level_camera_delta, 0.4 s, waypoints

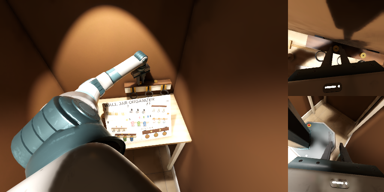R 218 949 -123, -24 81 54, 85 -10 52, 30. L -29 639 767, -3 96 28, 86 -12 49, 26. Base. Head 48 46. Camera 1650, 0 72 69, 100 0 0

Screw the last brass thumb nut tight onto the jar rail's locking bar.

R500500500 L499500500496603530495 B500500500
